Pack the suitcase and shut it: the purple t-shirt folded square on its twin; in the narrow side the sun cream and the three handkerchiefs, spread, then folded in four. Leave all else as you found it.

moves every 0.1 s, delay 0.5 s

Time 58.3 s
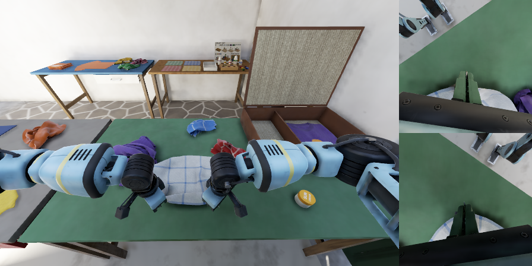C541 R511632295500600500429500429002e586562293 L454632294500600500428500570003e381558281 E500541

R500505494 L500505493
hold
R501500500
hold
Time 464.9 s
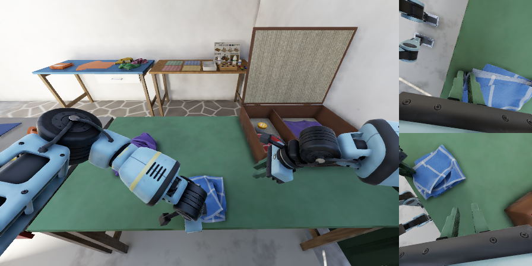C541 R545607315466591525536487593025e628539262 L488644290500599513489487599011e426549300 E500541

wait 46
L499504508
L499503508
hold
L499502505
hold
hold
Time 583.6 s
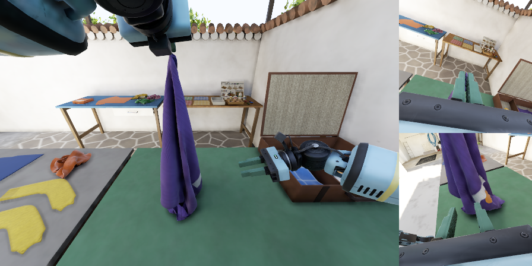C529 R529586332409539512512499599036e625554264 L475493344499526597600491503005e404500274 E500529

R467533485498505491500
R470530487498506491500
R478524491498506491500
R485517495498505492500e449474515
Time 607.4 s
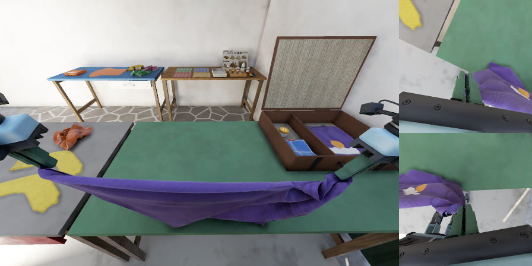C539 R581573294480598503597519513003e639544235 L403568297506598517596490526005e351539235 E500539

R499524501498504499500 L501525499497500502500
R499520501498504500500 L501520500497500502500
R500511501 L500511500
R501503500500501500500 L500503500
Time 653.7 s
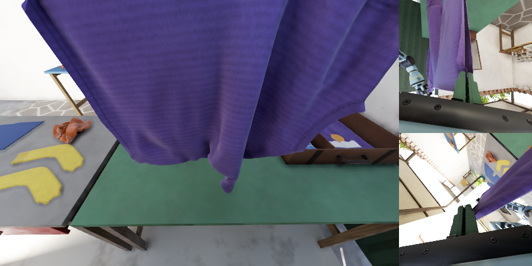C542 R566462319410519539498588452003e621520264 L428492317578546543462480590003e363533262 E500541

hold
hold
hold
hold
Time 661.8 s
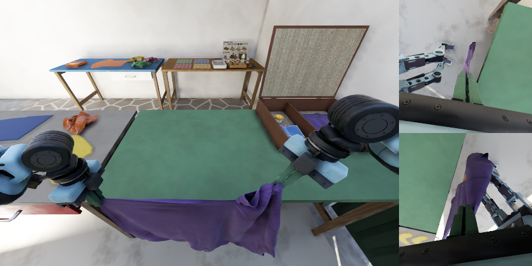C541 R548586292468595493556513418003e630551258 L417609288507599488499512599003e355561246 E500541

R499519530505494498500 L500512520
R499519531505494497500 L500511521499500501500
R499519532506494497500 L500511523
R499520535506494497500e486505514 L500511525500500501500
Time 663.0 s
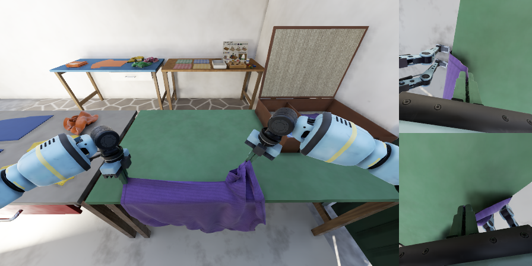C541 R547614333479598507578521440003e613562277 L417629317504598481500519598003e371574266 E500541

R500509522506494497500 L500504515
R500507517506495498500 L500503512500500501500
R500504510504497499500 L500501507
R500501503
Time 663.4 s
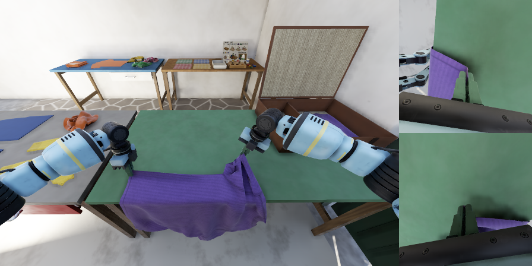C541 R547623350483598513584521450003e604566283 L417634330502598480499520598003e379576274 E500541

hold
hold
B501500500
B507500500
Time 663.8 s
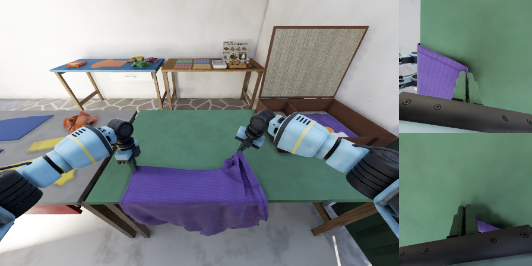C541 R546628360486597520589521460003e598568286 L416636337501598480499520598003e385576278 E500541

B520500500
B535500500
B548501501
B555501501
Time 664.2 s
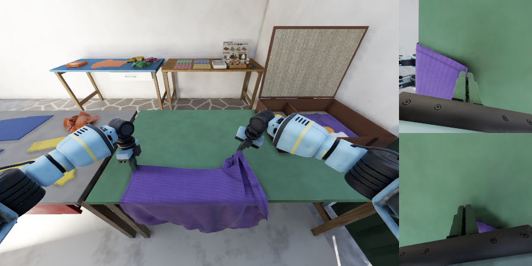C541 R546628361486597521589522461003e598568286 L417636337500598480499520598003e385576279 E500541

B557500500
B555500500
B547500501
B535501501
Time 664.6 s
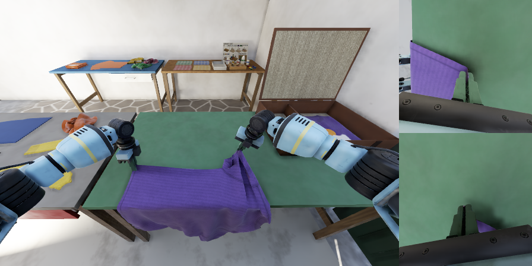C541 R546627361486597521589522461003e598568288 L417635338500598480499520598003e385576280 E500541

B520501500
hold
hold
hold
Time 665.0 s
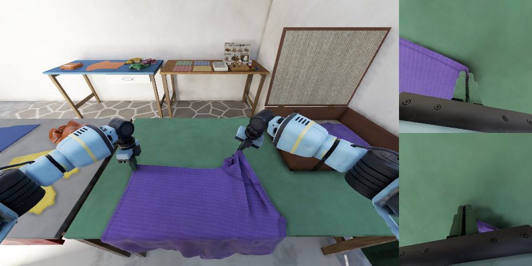C541 R546628361486597521589522461003e598568289 L417636337500598479499521598003e385576281 E500541

hold
hold
hold
hold
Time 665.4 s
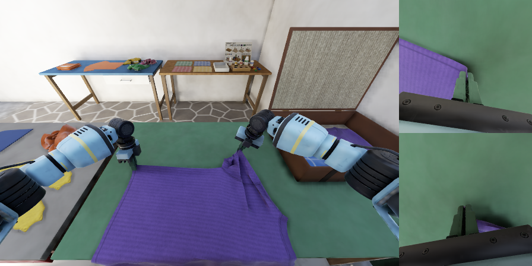C542 R546628360486597520589521460003e598568285 L417636337500598479499521598003e385576278 E500541

hold
hold
hold
hold
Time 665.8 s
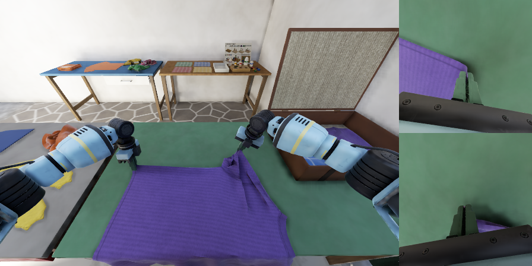C541 R546628361486597521589522461003e598568286 L416636337500598480499520598003e385576278 E500541

hold
hold
hold
hold
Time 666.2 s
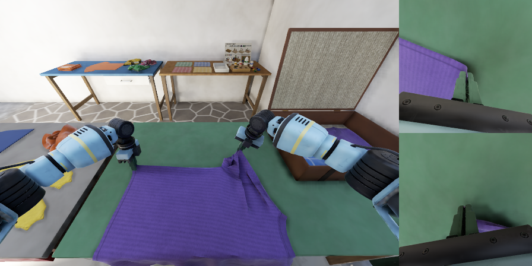C541 R546628361486597521589522461003e598568286 L416636337500598480499520598003e385576279 E500541

hold
R500502509505499499500 L500501509504500500500
R501504519509499498500 L500503519508500500500
R501507527511499498500 L499504527509500500500
R501508533512499499500 L499505532509500500500
R500509537512499499500 L500505536509500500500
R501509538512499498500 L500505538510500501500
R501509537512499498500 L500504537510500501500
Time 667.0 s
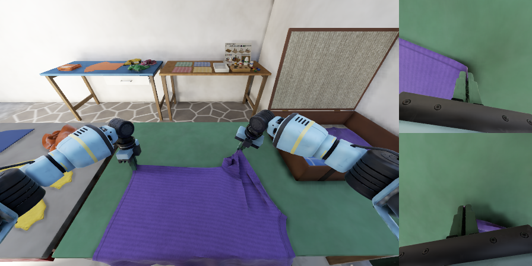C541 R546628361486597522589522461003e598568286 L416636338500598480499520598003e385576279 E500541

R501508534512499498500 L500505533510500500500
R501506527512499498500 L499504527510500500500
R501505520511499498500 L499503520509500500500
R500503511507500499500 L500501511
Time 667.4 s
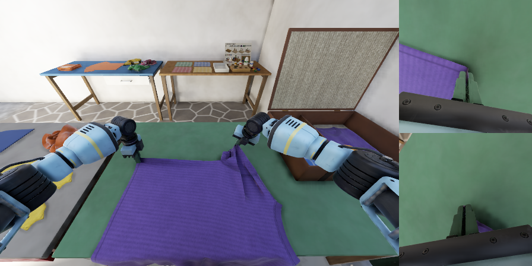C541 R547632376488591538591526467003e592571289 L416638352501600495499505600003e391576283 E500541

L500500503502500500500
hold
hold
hold
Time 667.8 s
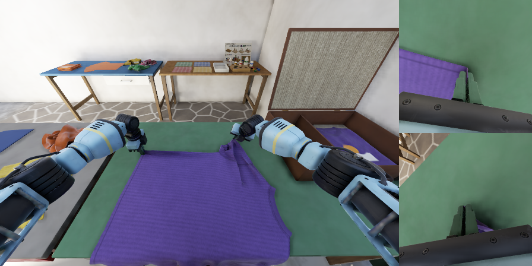C541 R547635390489584553592529474003e583573291 L416640366500600509499491600003e399576287 E500541

hold
hold
hold
hold
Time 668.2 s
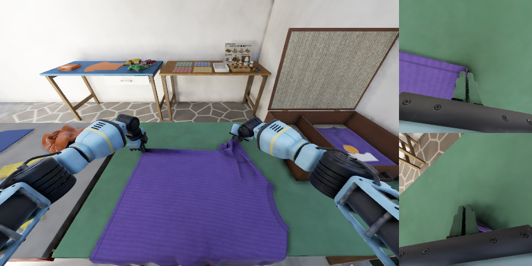C541 R547636393490580558592529476003e581574291 L416640369500599514499486599003e399576287 E500541

B503500500
B515500500
L500501501 B530500500
B540500501
B539500501
L500501500 B527500501
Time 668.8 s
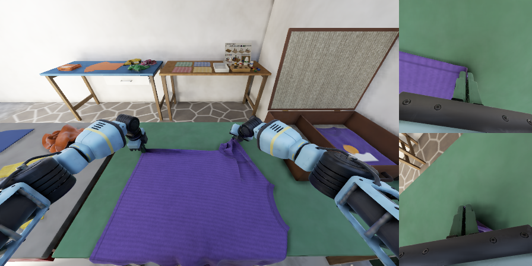C541 R547636393490581558592529476003e581574291 L416640369500599514499486599003e399576287 E500541

hold
hold
hold
hold
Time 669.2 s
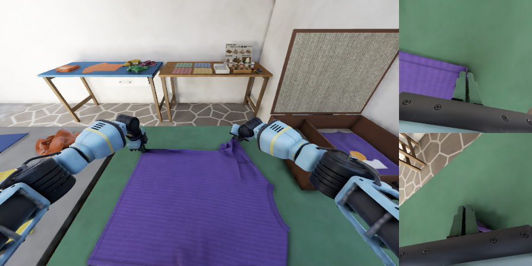C541 R547636393490581558592529475003e582574288 L416640369500599514499486599003e399576284 E500541

hold
hold
hold
hold
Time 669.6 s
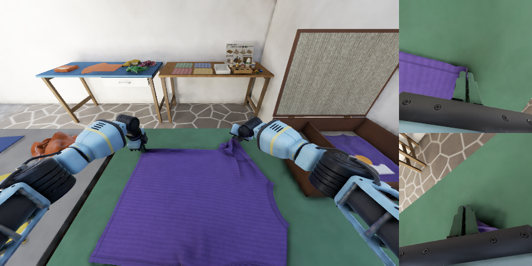C541 R547635393490580559592530476003e581575292 L416640369500599514499486599003e399576288 E500541

hold
hold
hold
hold
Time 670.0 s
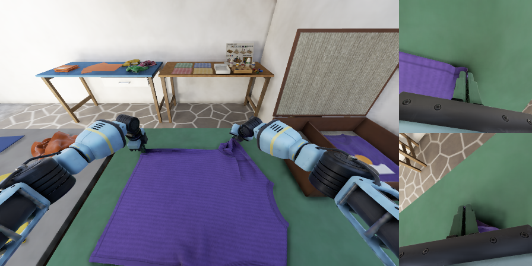C541 R547636393490581558592529476003e582574291 L416640369500599514499486599003e399576287 E500541

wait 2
R500489491 L500496498501500500500
R499478482 L499491495502500500500
R499471475 L499488492503500500500
R498470472 L499489491
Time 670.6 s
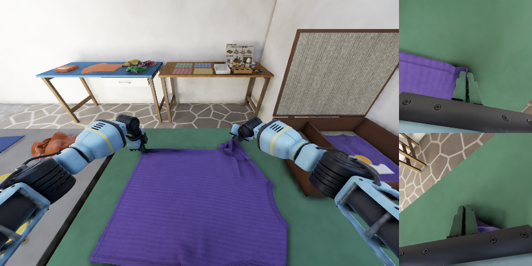C541 R547636393490581558592529476003e582574291 L416640369500599514499486599003e399576287 E500541

R498471474500500500500 L499490492502500500500
R498473476501500501500 L500491493503500500500
R498474477 L499492493503500500500
R498473477501499501500 L499491493503500500500
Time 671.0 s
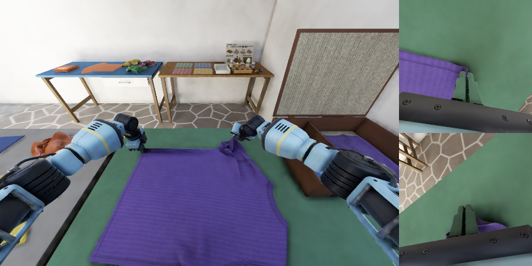C541 R546629388490580559592529476003e588573290 L416637367500599516499484599003e396576285 E500541

R498475476 L499492492503500500500
R498478476501499501500 L499494492503500500500
R498480476 L500495492503500500500
R498483474501500501500 L500495491503500500500
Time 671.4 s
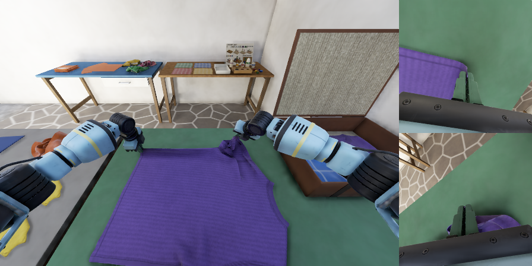C541 R546617376489580560592531476003e600569285 L416633364500598520500480598003e389576282 E500541

R498486472500500502500 L499496491504500500500
R498489470 L499496491505500499500
R497490468500499501500e514494489 L499497490505500500500
R497492467500499501500e514494488 L499497489505500500500
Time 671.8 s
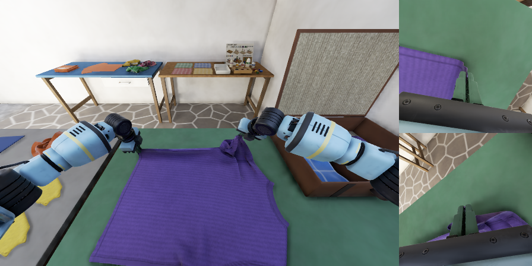C541 R545608367488578561592532477003e607565281 L415630361500597524500476597003e384575278 E500541

R498494467 L499498490505500500500
R498496468499500502500 L499498490505500500500
R497502471 L499501491505500500500
R497506473498499500500 L499501492505500500500
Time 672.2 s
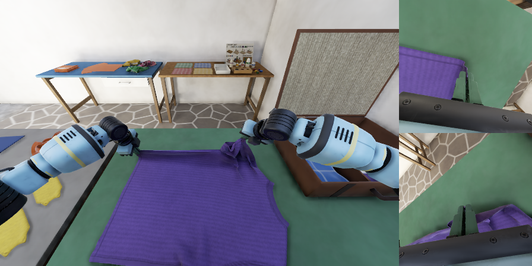C541 R544601353486578561591534477003e614563276 L415628356500595530499470595003e378576273 E500541

R498512474497499499500 L499502492505500500500
R498516474497500500500 L499503492504500500500
R498519475498500500500 L499504493504500500500
R499521476498499500500 L499504493505500500500
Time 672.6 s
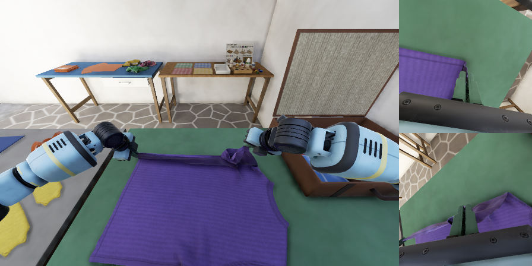C541 R543598341484577561591536478003e619561271 L415628352499593537500463593003e373576268 E500541

R498523475497499500500 L499505492505500500500
R498522475497500500500 L499505493505500500500
R498523473497500500500 L499506492505500500500
R498524470496500500500 L499507492505500499500
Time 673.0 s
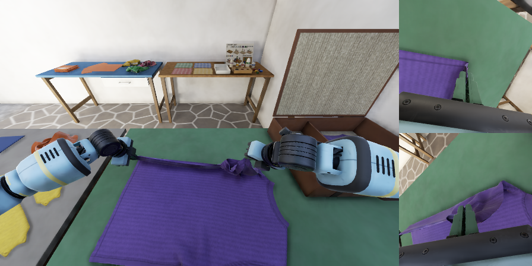C541 R542603329484579559591535477003e622563267 L414629349499590543500457590003e370576263 E500541

R497525469495500500500 L499507491504500500500
R497526470495499500500 L499507491504500500500
R498523475496499500500 L499507493505500500500
R499517481496500500500e500505497 L499505495505500500500
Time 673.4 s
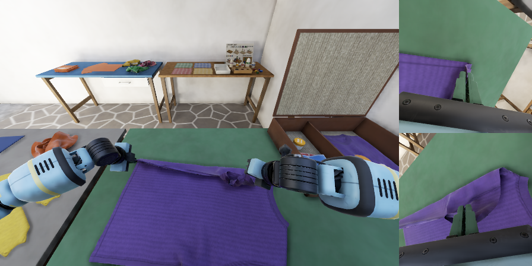C541 R541614317483582555591535476003e623568264 L414631345499586550500450586003e367577258 E500541

R499509489497500499500e499501501 L500503497
R499503496
hold
hold
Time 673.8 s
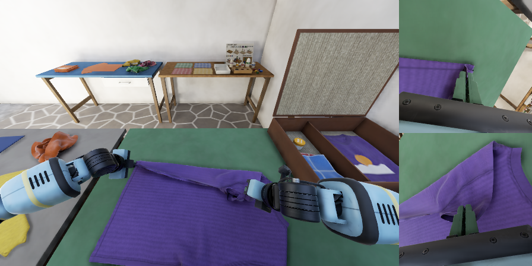C541 R540623305483585550591533475003e624573260 L414634342500583555500445583003e364578254 E500541

hold
hold
hold
hold
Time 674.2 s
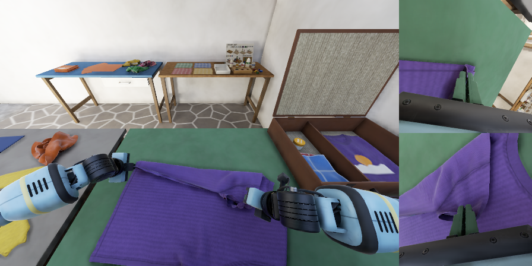C541 R539628300484587547591531474003e624574259 L414635340500581559500441581003e363579251 E500541

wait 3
R500505499 L500501498501500500500
R500510498 L500504496
R499514497 L499506495502500500500
R499516497 L499506495
R499515497 L500506495502500500500
R500511497 L500504496
R500506498 L500503497
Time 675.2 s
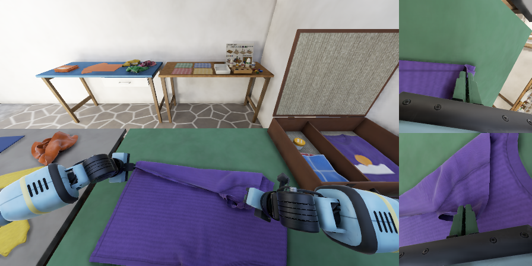C541 R539629299484587547591531474003e624575259 L414635340500581559500441581003e363579251 E500541

R500502500
hold
hold
R500500500500500500510 L500500500500500500510
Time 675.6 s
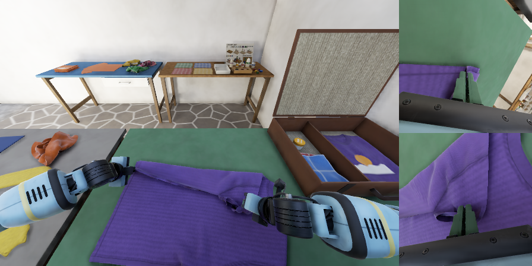C541 R539635298484587547591531474003e623578258 L414638338500579561500439579003e363580249 E500541

R500500500500500500507 L500500500500500500506
hold
hold
R500500500500500500510 L500500500500500500509
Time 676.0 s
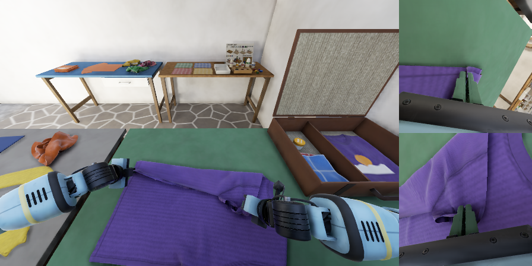C541 R539637298484587547591531474003e623579258 L414639337500579561500439579003e362580248 E500541

hold
hold
hold
R500500500500500500510 L500500500500500500508
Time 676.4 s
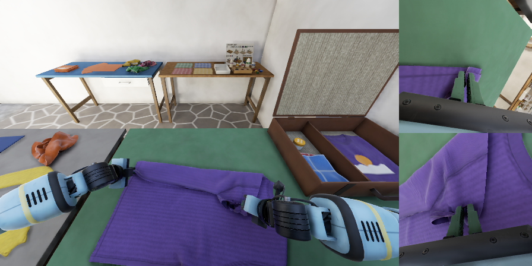C541 R539637298484587547591531474010e623579258 L413639337500579561500439579008e362580248 E500541

hold
R500500499
R500501495498500500500 L500500497
R499502490496499500500 L500500492
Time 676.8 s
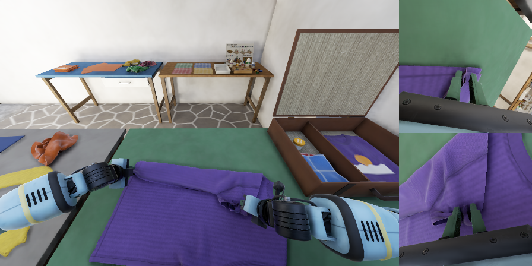C541 R539637298484587547591531474020e623579258 L414639337500579561500439579017e362580248 E500541

R499502484496499500500 L499500486
R499503479495500500500 L499501482e492493490
R499503480495500500500 L499501481e492492490
R499501485495500500504 L499500483500500500505
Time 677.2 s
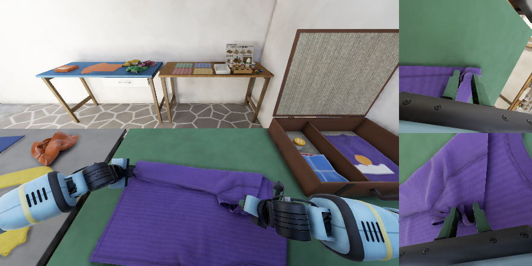C541 R539637297484587546591531474030e623579258 L414639337500579561500439579025e362580248 E500541

R501497494493500498500 L499496486497500500500
R504491500490500496503 L500491489494500500508
R507483504489500494500 L499482491493500500500
R510477506488499494503 L499476491492500500505
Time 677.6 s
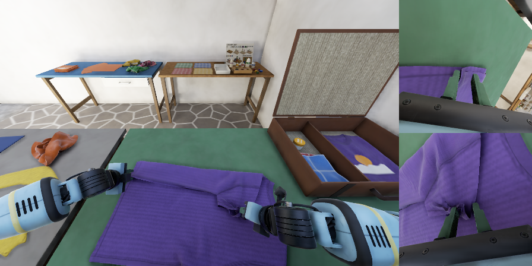C541 R538638291483590541591530472030e623579257 L413639332500579561500439579025e360578245 E500541

R511472507488499494500 L499472492492500500500
R512472507488500494504 L499472494492500500505
R511475507488500494500 L500474495493501500500
R509480506489500495500 L500479497493501500500
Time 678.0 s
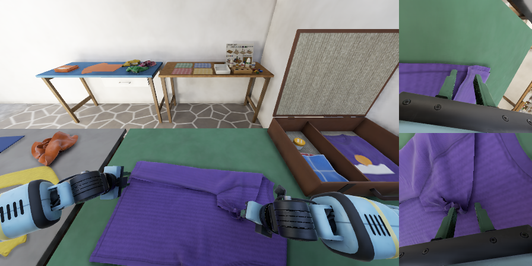C541 R539637288486594531592524469037e623578259 L413637325500581558500442581035e358575243 E500541

R505488504493500497500 L499488498495500500500
hold
R500499500 L500500500
hold
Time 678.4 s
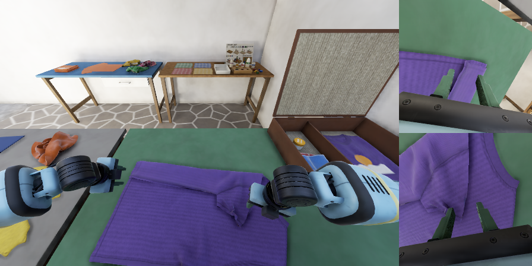C541 R544624291496599512594508467044e622570265 L413624321500588547500453588045e356569244 E500541

hold
hold
hold
L500500501
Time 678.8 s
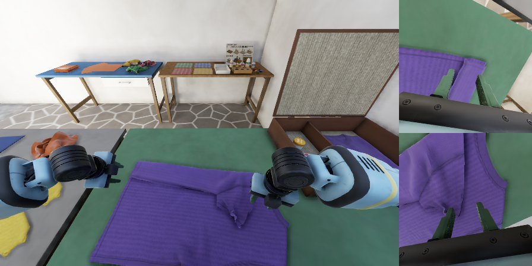C541 R546620292500600503594501466044e620567268 L413620320500591542500458591045e356567245 E500541

hold
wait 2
B497500500
B487502500
B474504500
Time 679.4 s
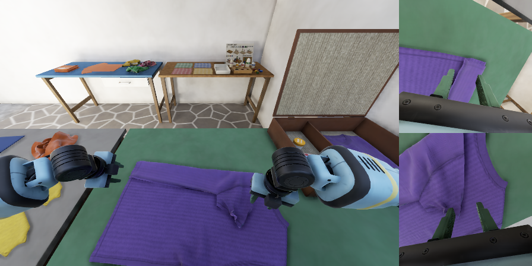C541 R546619292500600503594502466044e620566268 L413620321500591542500458591045e356567245 E500541

B460507500
B449508500
B444509500
B442509500
B445509500
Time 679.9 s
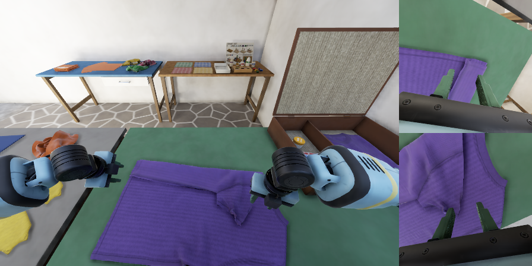C542 R546620292500600503594501466044e620566268 L413620320500591542500458591045e356567245 E500541

B452508499
B462506499
B475504500
B489502501
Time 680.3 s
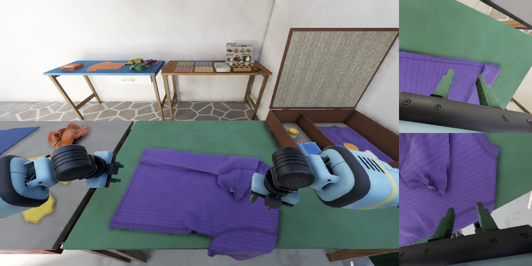C541 R546619292500600503594501466044e620567268 L413620321500591542500458591045e357567246 E500541

hold
hold
hold
hold
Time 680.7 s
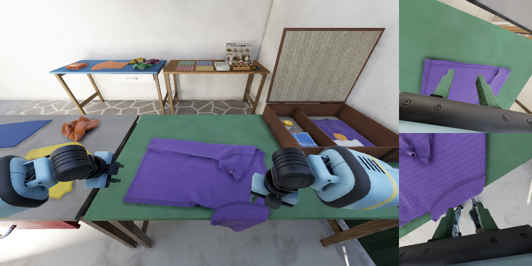C541 R546619293500600504594502466044e621567270 L413619321500591543500457591045e357567248 E500541

hold
hold
hold
R497508492503497500509 L501502498496500500500
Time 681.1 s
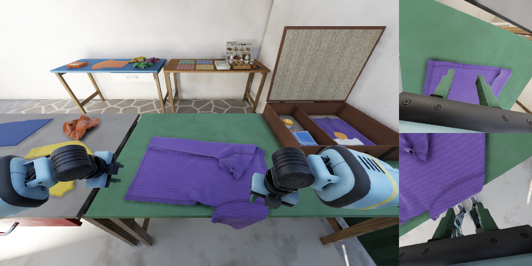C541 R546620292500600503594501466044e620566267 L413620321500591542500458591045e356567245 E500541

R493517483505495499517 L503505494492500500500
R491523477506495499500 L504507492490500500500
R490526476506494499509 L504508492490500500500
R490528478506494499500 L504509492490500500500
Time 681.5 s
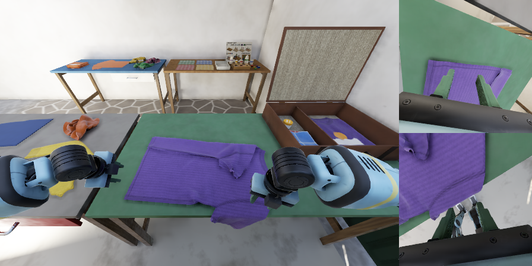C541 R546619292500600503594502466044e620566268 L413620321500591542500458591045e356567245 E500541

R491527483506494499510 L504509492490500500500
R492526489509494499500 L504509493491500500500
R493525493512495499510 L504509493493500500500
R493523495513495499500 L503510493494500500500
